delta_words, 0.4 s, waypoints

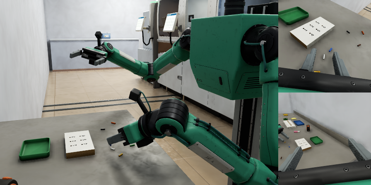R -241 116 1089, -31 11 -94, -93 -24 28, 110. L -64 302 675, -69 49 54, 61 0 79, 40. Camera 350, 0 24 97, 100 0 0

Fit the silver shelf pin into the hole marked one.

R right 0 L left 1 down 4 away 1 tipaway 0
